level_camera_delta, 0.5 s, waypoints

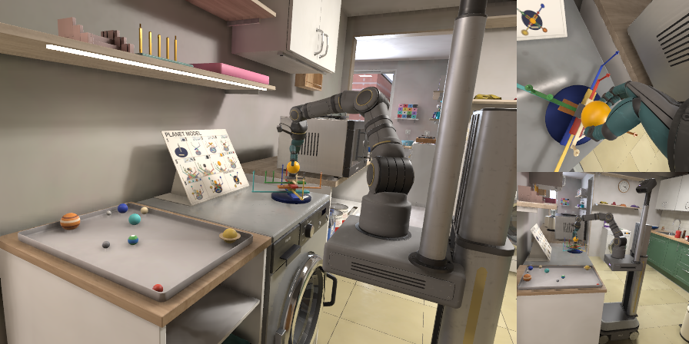R 155 205 1288, -5 93 -37, 14 38 92, 47, tips 13 9 104, 19 68 105, 3 69 105. Base. Camera 348, 1 18 98, 100 -5 0

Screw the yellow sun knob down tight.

R505500498501650500485t500514498i499491499m501495499 B500500500
